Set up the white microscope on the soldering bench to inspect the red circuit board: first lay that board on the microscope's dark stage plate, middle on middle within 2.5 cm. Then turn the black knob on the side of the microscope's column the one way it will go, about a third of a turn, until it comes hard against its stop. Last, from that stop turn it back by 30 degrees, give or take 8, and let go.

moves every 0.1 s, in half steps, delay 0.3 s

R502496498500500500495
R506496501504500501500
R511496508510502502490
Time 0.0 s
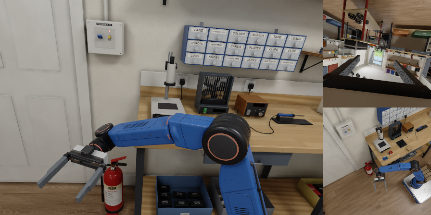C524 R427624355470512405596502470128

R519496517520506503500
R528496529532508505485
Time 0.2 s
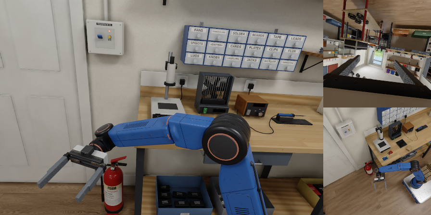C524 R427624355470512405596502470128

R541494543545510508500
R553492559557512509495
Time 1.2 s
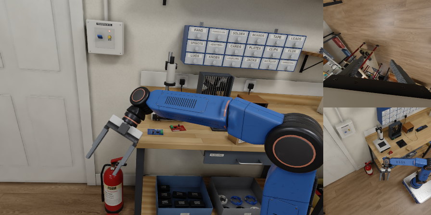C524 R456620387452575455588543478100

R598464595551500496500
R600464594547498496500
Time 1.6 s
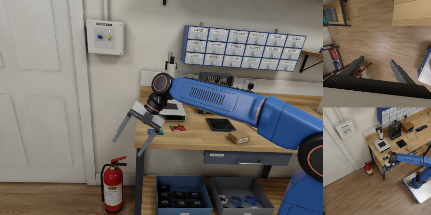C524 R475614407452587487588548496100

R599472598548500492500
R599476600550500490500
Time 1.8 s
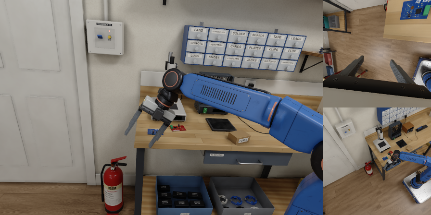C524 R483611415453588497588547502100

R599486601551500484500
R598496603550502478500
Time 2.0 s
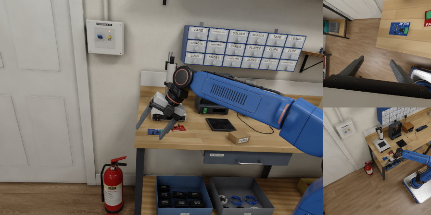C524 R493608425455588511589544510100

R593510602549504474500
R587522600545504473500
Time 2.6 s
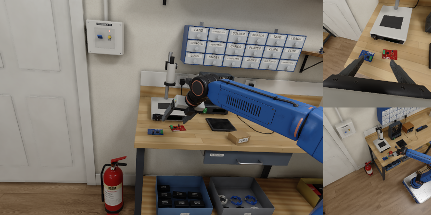C524 R523611459474579556596513526100

R514514514505502493500
R505504505
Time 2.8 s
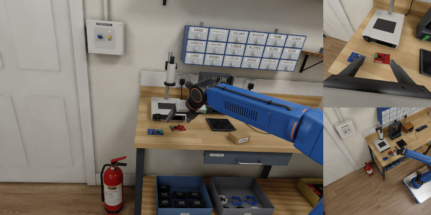C524 R527614464480577560596505526100

hold
hold
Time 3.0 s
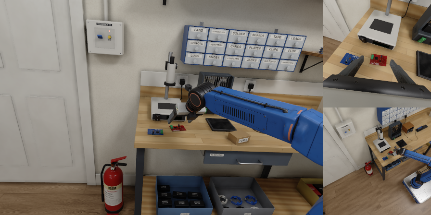C524 R529616467483576563597501525100

hold
hold
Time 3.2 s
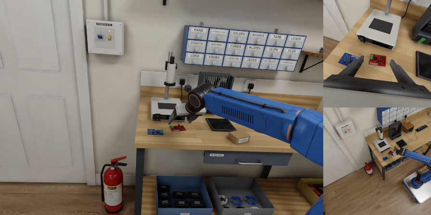C524 R529617467484576563597500525100

hold
R503494496
R505492497
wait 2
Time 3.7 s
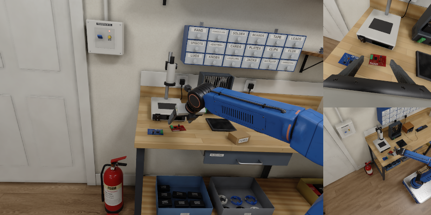C524 R529617467484576563597500525100

hold
R501504504
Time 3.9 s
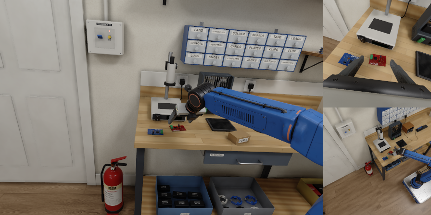C524 R529616467484576563597500525100

R502512511
R503526521500502500500
R502534527
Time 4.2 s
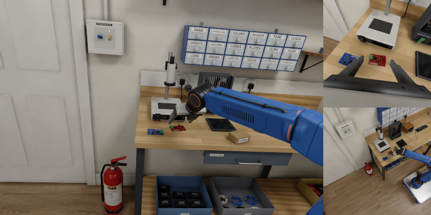C524 R529616467484576563597500525100

R502536527
R501528518
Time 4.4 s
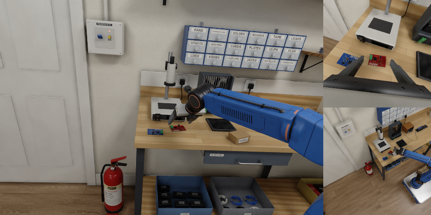C524 R529619469484576563597500524100

R500518512
R501512506
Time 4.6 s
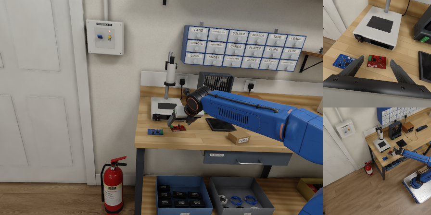C524 R529624473484576563597500524100

R502506502
R502502500
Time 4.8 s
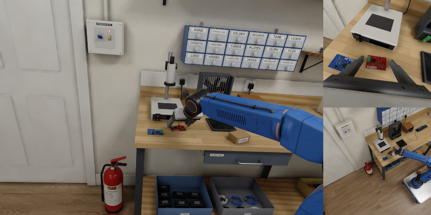C524 R529626474484576563597500524100

hold
hold
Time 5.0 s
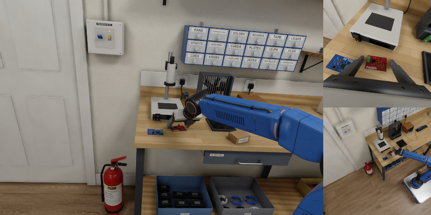C524 R529627475484576564597500524100

R500498498500500500464
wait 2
R502498498
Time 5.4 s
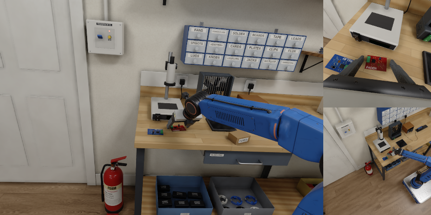C524 R529628475484576564597500524100

hold
hold
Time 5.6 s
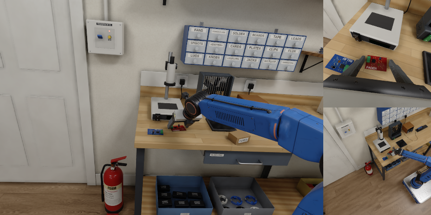C524 R529628475484576564597500524079

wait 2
R502492498
R502482500
R499460504502494500500
R496440510502488500500
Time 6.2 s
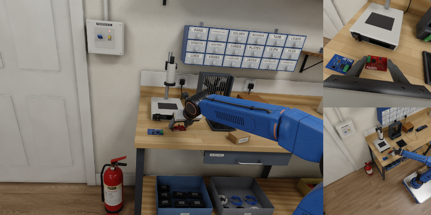C524 R529627475484576563597500524079

R494424523500480500500
R493422541500476500500
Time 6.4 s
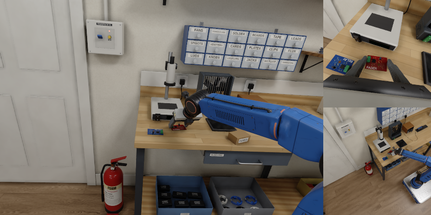C524 R528625475484576563597500525079

R490434563502472500500
R489452579502470500500
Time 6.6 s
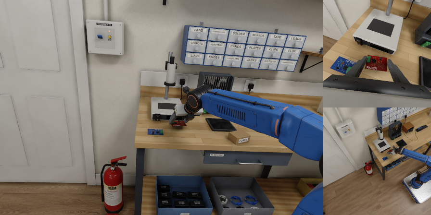C524 R528617477479576562595500532079

R487474593502468500500
R488488597502468500500
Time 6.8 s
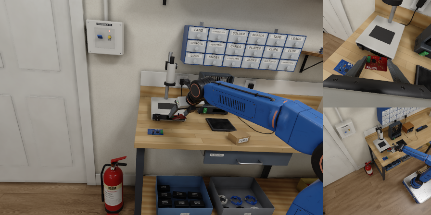C524 R526610483473576560591500541079

R489498591502472500500
R494500576502476500500
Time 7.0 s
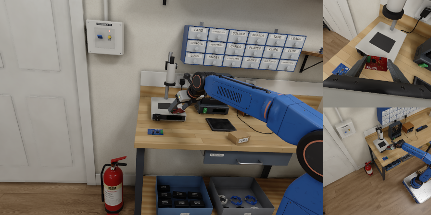C524 R525607493467576556586500552079

R495500554502482500500
R498498534502488502500
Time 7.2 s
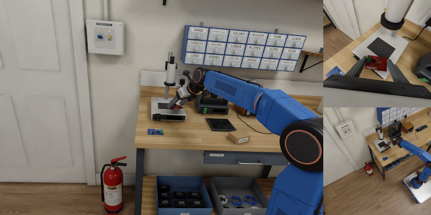C524 R523608503461576552580500561079

R500496514
R502496502500498500500
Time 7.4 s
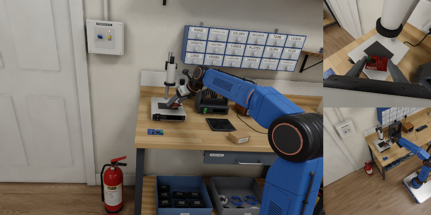C524 R522608509457576549575500566079

hold
hold
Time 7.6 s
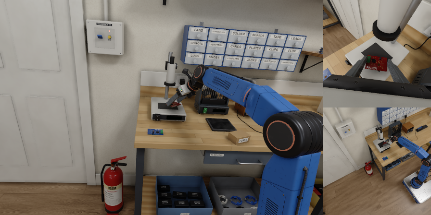C524 R522608512455575548573500568079

R497498504
R490502513
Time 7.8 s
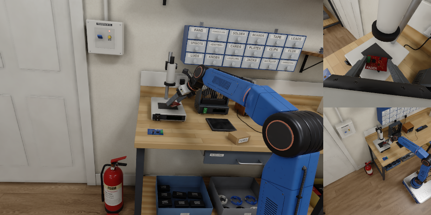C524 R522608511455575548573500568079

R478510523
R471514530
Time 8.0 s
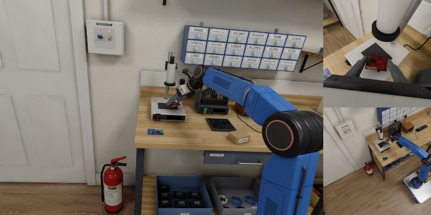C524 R522608512455575548573500568079

R471516530
R478514525
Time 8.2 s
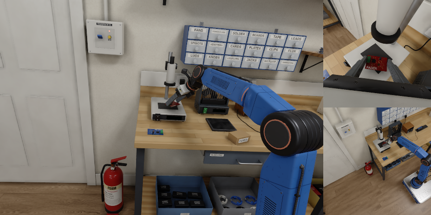C524 R520610514456576548573500568079

R488514514
R495510505
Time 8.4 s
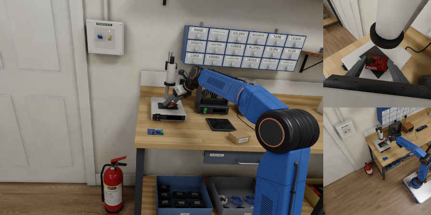C524 R516612518456576548573500568079

R500504500
R500500500500500500518
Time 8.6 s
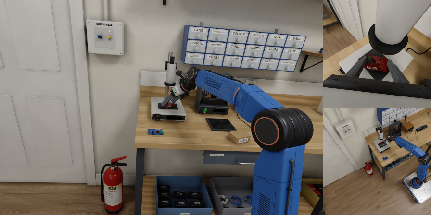C524 R514614520456576548573500568079

hold
R502498498
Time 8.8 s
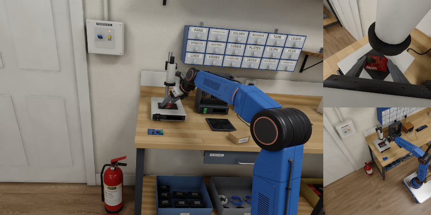C524 R514615520455575548573500568079

hold
hold
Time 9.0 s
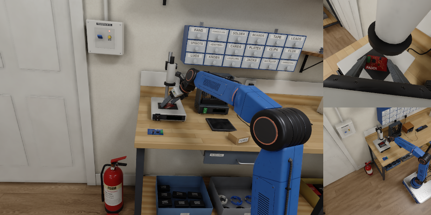C524 R514615520455576548573500568079

hold
hold
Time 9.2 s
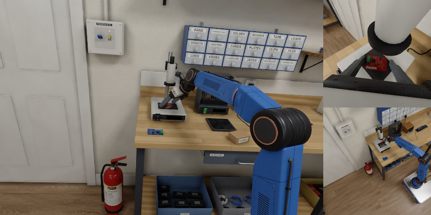C524 R514615520455575548573500568097

hold
R505492495
R512486488
R524474480501500504500
R534462475502500512500
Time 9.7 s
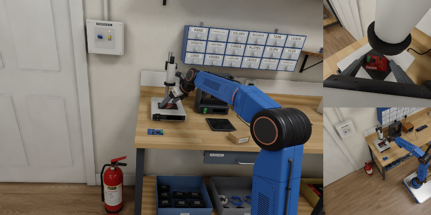C524 R514615520455576548573500568097

R549450476502504525500
R556444479502508537490
